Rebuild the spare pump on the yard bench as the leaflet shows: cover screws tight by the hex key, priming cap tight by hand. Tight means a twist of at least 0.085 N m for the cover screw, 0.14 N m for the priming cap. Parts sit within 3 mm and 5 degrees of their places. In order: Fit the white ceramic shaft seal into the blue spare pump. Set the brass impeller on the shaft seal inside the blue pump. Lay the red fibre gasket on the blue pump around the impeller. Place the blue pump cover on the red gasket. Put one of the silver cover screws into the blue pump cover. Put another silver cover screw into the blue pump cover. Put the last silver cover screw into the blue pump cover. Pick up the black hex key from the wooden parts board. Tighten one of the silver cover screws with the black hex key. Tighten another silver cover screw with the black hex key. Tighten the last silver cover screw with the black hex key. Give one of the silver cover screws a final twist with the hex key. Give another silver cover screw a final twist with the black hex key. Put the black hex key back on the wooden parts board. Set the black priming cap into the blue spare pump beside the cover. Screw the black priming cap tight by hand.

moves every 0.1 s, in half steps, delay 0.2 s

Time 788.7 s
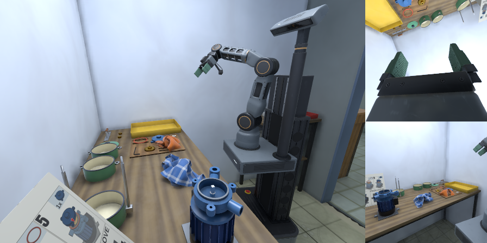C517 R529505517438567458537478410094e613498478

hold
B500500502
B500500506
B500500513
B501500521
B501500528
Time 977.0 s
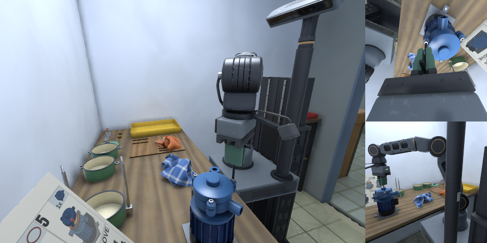C517 R531552337500600500454500411005e561502416

R500500500500450500500
R500506500500476500500
R501510502
R501508502
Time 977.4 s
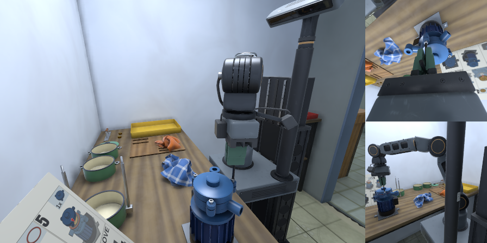C517 R531552337500600500504500400005e561502416

hold
hold
R500500500499546498500
R500500500499592498500
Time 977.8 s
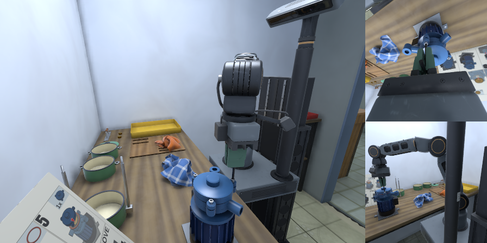C517 R531554337499600500505500400005e561502416

R500500500500610500500
R500500500502612499500
R500500500502612499500
R500500500500610500500
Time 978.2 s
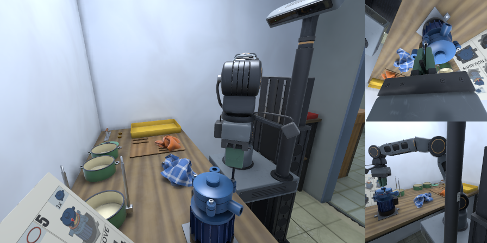C517 R531554337499600500444499417005e561502416

R500500500500612500500
R500500500500610500500
R500500500500610500500
R500500500500610500500
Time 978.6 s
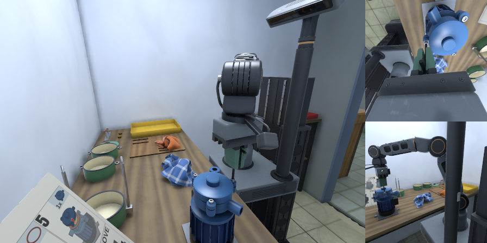C517 R531554337500600500401500485005e561502415

R500500500500612500500
R500500500500612500500
R501500502500612500500
R501500502500612500500
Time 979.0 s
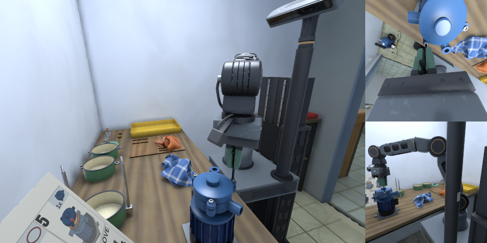C517 R531554337500600500422500563005e561502415

R501500502500612500500
R501500502500612500500
R501500502500610500500
R500500500500610500500
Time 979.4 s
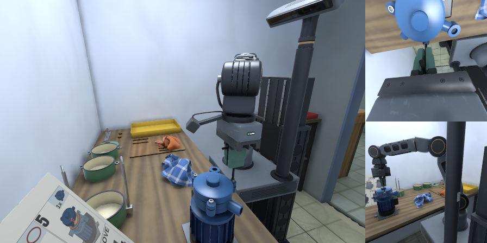C517 R531554337500600500494500600005e561502416

R500500500502612499500
R500500500500604500500
R501494502500566500500
R501488502500516500500
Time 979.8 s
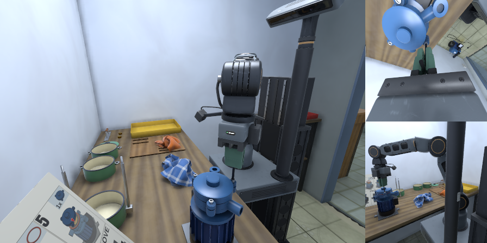C517 R531554337500600500575500566005e561502416

R500488500500456500500
R500496500500412500500
R500500500500394500500
R500500500499390498500
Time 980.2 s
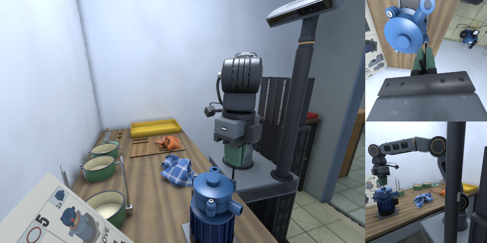C517 R531552337500600500566500575005e561502416

R500500500499388498500
R499500498500390500500
R500500500500390500500
R500500500500388500500
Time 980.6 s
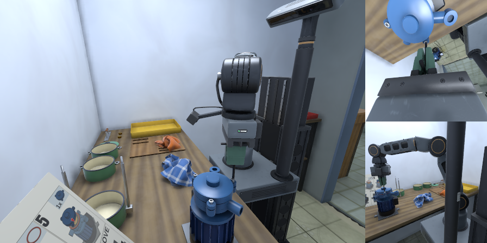C517 R531552337500600500491500600005e561502416

R498500501500388500500
R500500500500388500500
R500500500500388500500
R500500500500388500500
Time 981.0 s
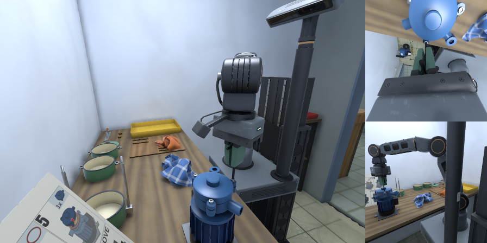C517 R531552337500600500420500560005e561502416

R500498500500388500500
R500498500500388500500
R500500500500390500500
R500500500500390500500
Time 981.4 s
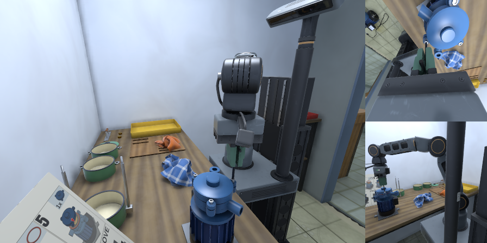C517 R531552337500600500402500481005e561502416

R500500500500388500500
R500500500500388500500
R500500500499388498500
R501500502499394498500
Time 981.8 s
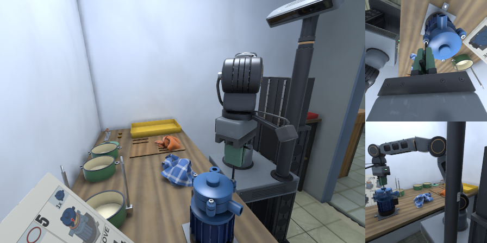C517 R531552337500600500448500415005e561502416

R501500502500422500500
R500500500500452500500
R500506500500476500500
R500510500
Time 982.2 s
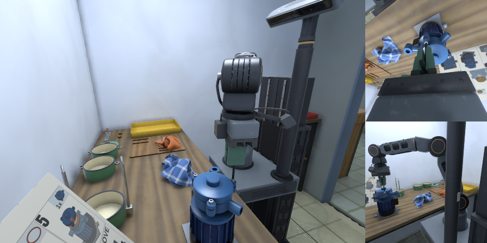C517 R531552337500600500512500401005e561502416

R500508500
hold
hold
R500500500500546500500
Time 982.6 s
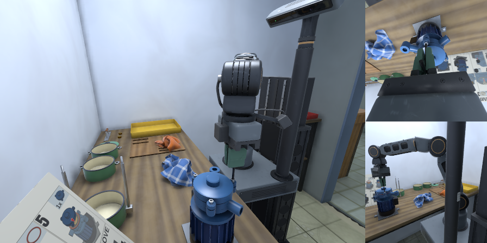C517 R531554337500600500518500402005e561502416

R500500500500592500500
R500500500500610500500
R500500500500612500500
R500500500500612500500
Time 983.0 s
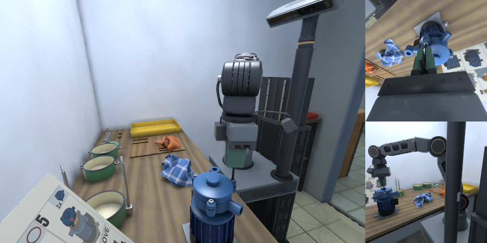C517 R531554337500600500475500403005e561502416

R500500500500610500500
R500500500500610500500
R500500500500612500500
R500500500500612500500
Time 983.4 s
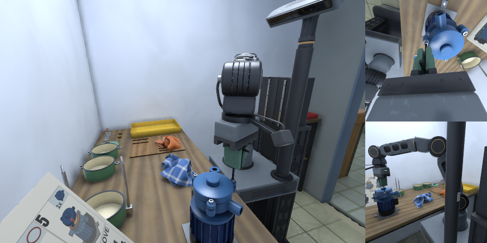C517 R531554337500600500412500453005e561502416

R500500500500610500500
R500500500500610500500
R500500500500610500500
R500500500500612500500
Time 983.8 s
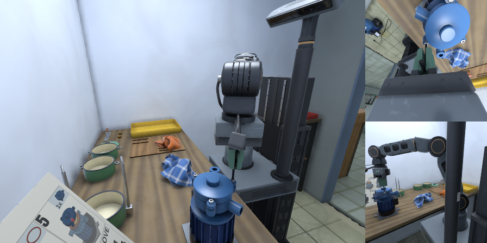C517 R531554337500600500406500533005e561502415

R501500502500614500500
R501500502500612500500
R501500502500612500500
R501500502500612500500
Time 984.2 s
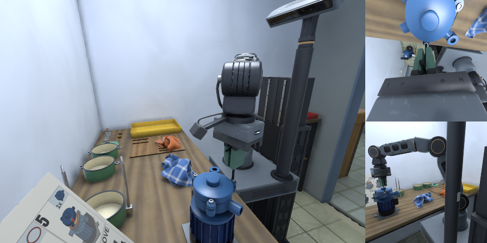C517 R531554337500600500461500592005e561502416

R501500502500612500500
R500500500500612500500
R500500500500604500500
R500494500500564500500
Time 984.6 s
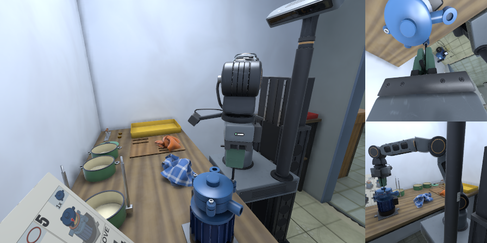C517 R531554337500600500542501591005e561502416

R500490500500516500500
R501490502499458498500
R500496500499414498500
R500498500500394500500
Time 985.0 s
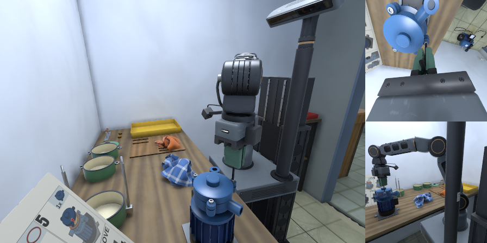C517 R531553337500600500569500572005e561502416

R500500500500388500500
R500500500500388500500
R498500501500390500500
R500500500500390500500
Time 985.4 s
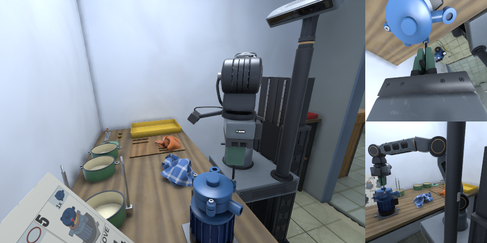C517 R531552337500600500498500600005e561502416

R500500500500388500500
R499500498500388500500
R500500500500388500500
R500500500500388500500
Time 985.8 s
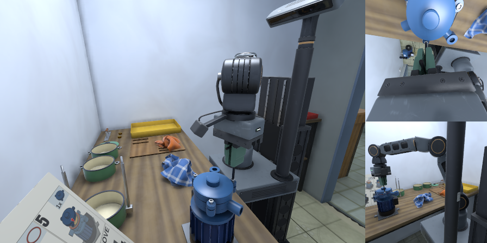C517 R531552337500600500425500566005e561502416

R500498500500388500500
R500498500500388500500
R500500500499392498500
R500500500499398498500
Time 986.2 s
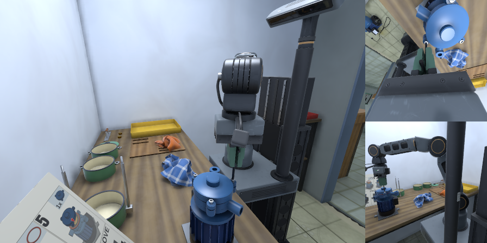C517 R531552337500600500401500488005e561502416

R500502500500412500500
R500506500500446500500
R500510500
R500508500
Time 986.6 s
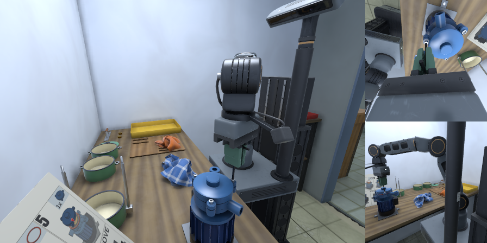C517 R531553337500600500431500428005e561502416

R500506500500500500500
hold
hold
R500500500500546500500
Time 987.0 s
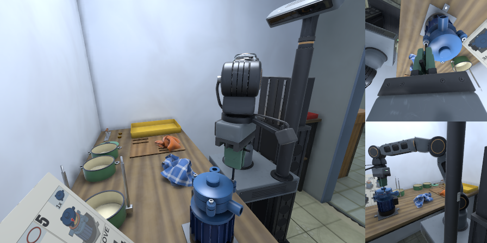C517 R531554337500600500434500425005e561502415

R500500500500592500500
R500500500500610500500
R500500500500610500500
R500500500500612500500
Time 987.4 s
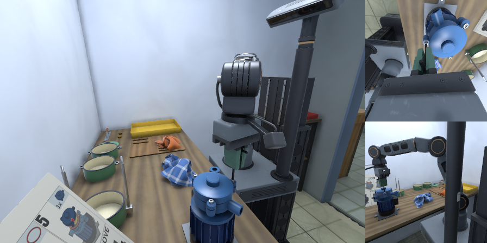C517 R531554337500600500405500470005e561502416

R500500500500610500500
R500500500500612500500
R500500500500610500500
R500500500500610500500
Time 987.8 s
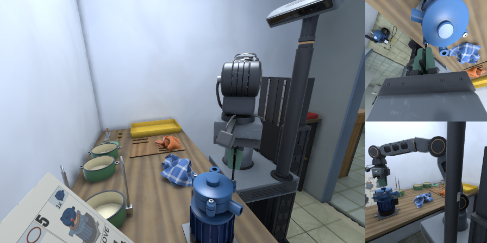C517 R531554337500600500413500550005e561502416

R500500500500612500500
R501500502500612500500
R501500502500612500500
R501500502500610500500
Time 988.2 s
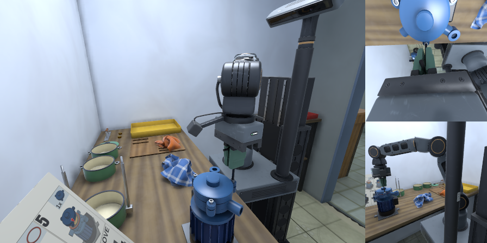C517 R531554337500600500478500598005e561502416

R500500500500610500500
R500500500500612500500
R500500500500612500500
R500500500500610500500
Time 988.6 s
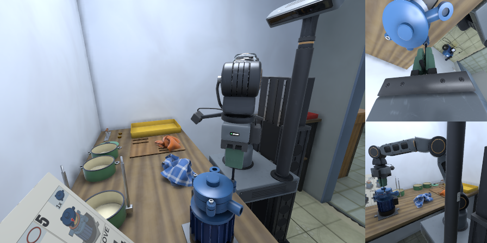C517 R531554337500600500557500582005e561502416

R501500502500612500500
R500500500500612500500
R500500500500602500500
R500494500500566500500
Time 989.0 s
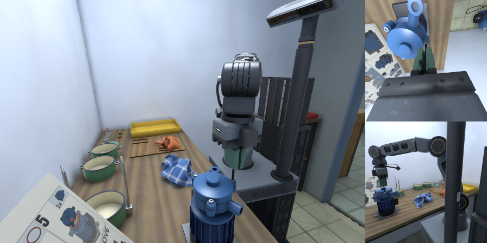C517 R531554337500600499599500514005e561502416

R500490500500518500500
R501488502500458500500
R501490502500412500500
R500498500500392500500
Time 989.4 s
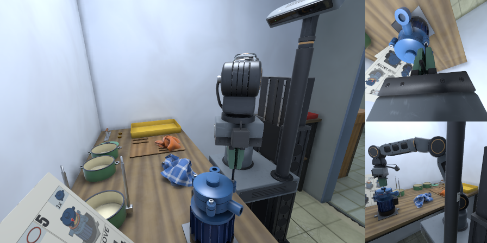C517 R531553337500600500600500499005e561502416

R499500498500390500500
R500500500499390498500
R500500500499388498500
R498500501500390500500
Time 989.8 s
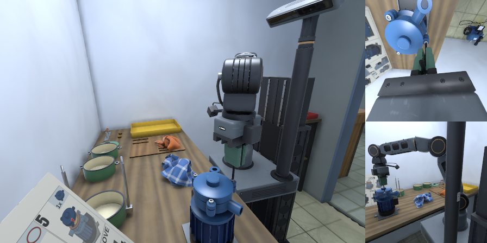C517 R531552337500600500570500572005e561502416

R498500501500390500500
R500500500500388500500
R500500500500390500500
R500500500500388500500
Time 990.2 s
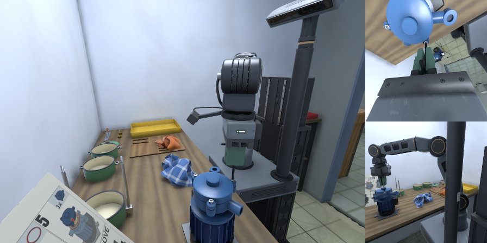C517 R531552337500600500494500600005e561502416

R500500500500388500500
R500500500500388500500
R500500500500390500500
R500500500500398500500
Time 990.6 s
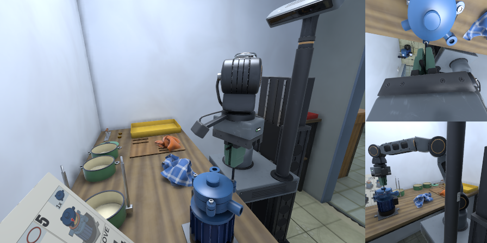C517 R531552337500600500422500563005e561502416

R500500500500412500500
R500506500500448500500
R500512500500480500500
hold
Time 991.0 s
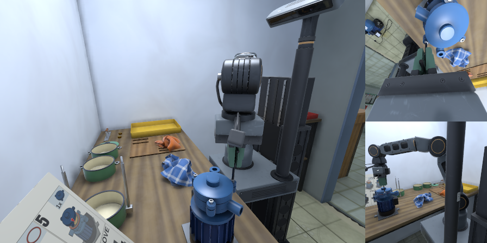C517 R531553337500600500400500506005e561502416

hold
hold
R500500500500544500506
R500500500500588500500
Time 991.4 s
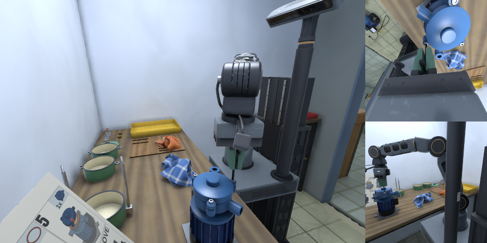C517 R531554337500600500400500505005e561502416

R500500500500604500500
R500500500500604500500
R500500500500604500500
R500500500500606500500
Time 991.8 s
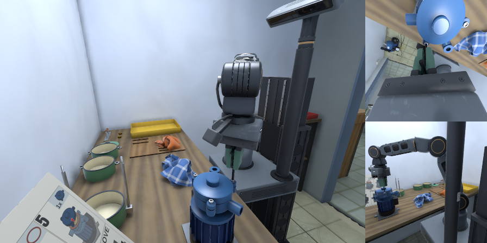C517 R531554337500600500427500569005e561502416

R501500502500606500500
R501500502500604500500
R501500502500588500500
R500500500500570500500
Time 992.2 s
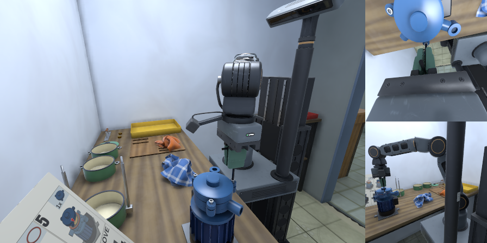C517 R531554337500600500505500600005e561502416

R500500500500562500500
R500500500500558500500
R500500500499536498500
R500500500499514498500
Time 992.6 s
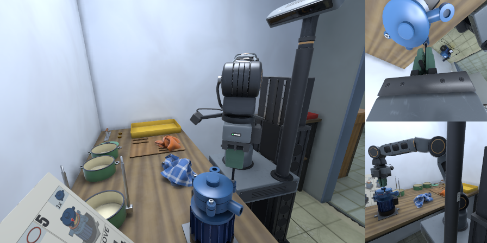C517 R531554337500600500543500590005e561502416

hold
R500500500500502500500
hold
hold
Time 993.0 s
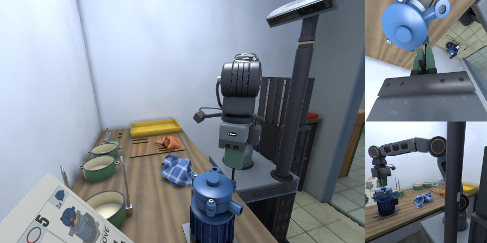C517 R531554337500600500549500587005e561502416

R500500500500524500500
R500500500500544500500
R500500500500534500500
R500500500498514501506
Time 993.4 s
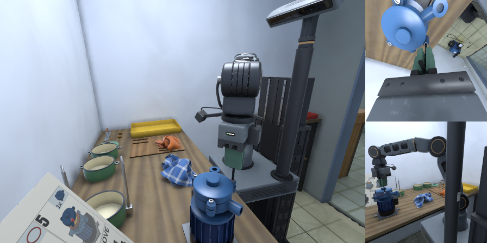C517 R531554337500600500562500579006e561502415

hold
hold
hold
hold
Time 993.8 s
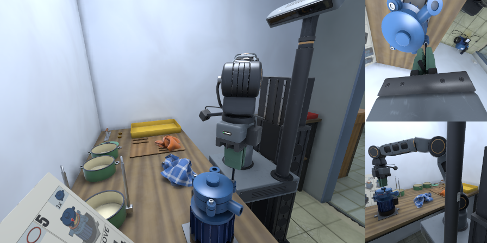C517 R531554337500600500566500575006e561502416

hold
R500500500500480500492
R500498500500462500500
R500488500500470500500
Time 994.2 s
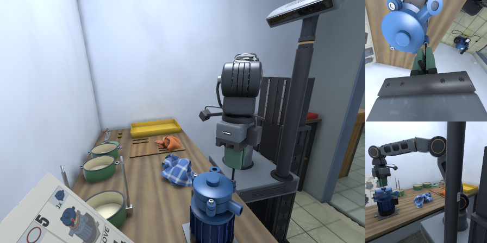C517 R531554337500600500562500579005e561502416

R497476499500486500500
R487476489500482500500
R474484471500470500500
R456494454500462500500
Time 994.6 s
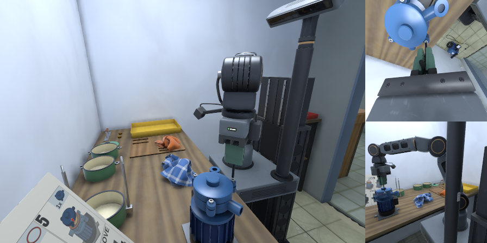C517 R529550336500600500543500590005e561502415

R445498442500460500500
R444502441500462500500
R450508448500462500500
R466512467500462500500
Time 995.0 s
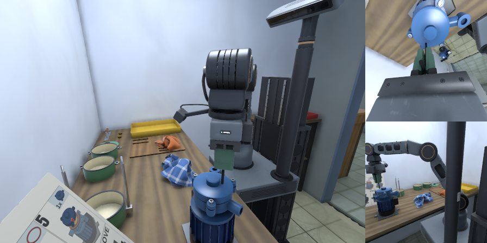C517 R519549325500600500519500598005e553510401

R484514484498458501500
R497508495498436501500
R499502498500412500500
R499500498500402500500
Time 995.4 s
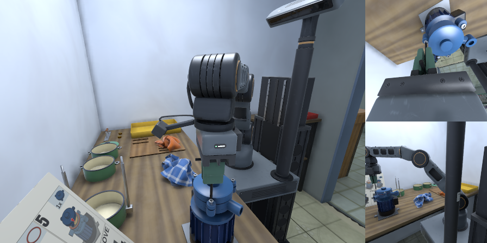C517 R514552320500600500482500598005e550515396

R500500500500400500500
R501500502500400500500
R500500500500400500500
R500500500500398500500
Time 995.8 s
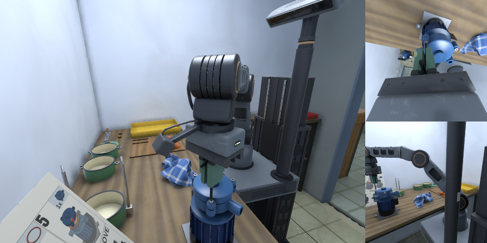C517 R514552320500600500421500561005e550515396

R500500500500398500500
R500498500500400500500
R500498500500400500500
R500500500500400500500
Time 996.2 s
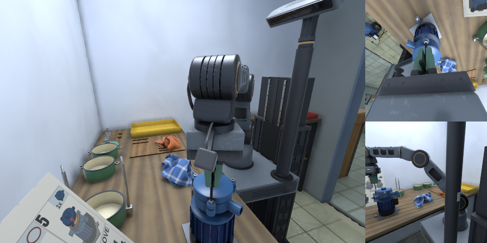C517 R514552320500600500400500490005e550515396

R500500500500400500500
R500500500500398500500
R501500502500398500500
R501500502500400500500
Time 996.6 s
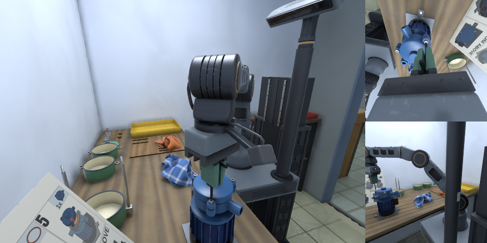C517 R514552320500600500434499425005e550515396

R500498500500406500500
R500500500500440500500
hold
hold
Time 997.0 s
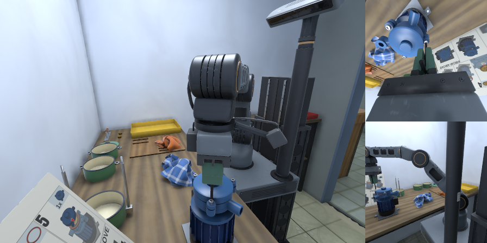C517 R514552320500600500490500400005e550515396

R500500500500500500500
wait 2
R500502500
R500504500
R500510500
R500512500
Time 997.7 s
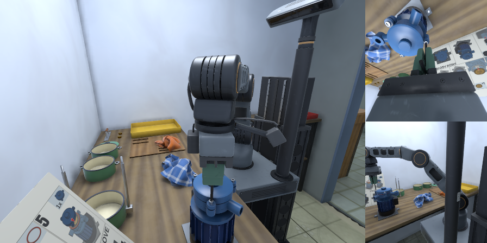C517 R514552320500600500492500400005e550515396

hold
R500504500
hold
hold
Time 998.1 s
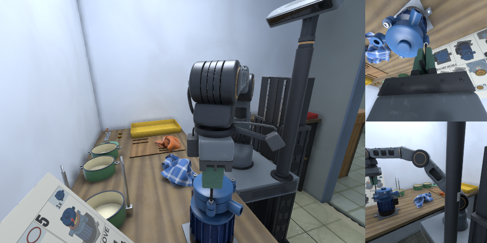C517 R514554320499600500492500400005e550515396

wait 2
R500500500502540499506
R500500500502580499500
R500500500500596500500
R500500500498598501500
R500500500500598500500
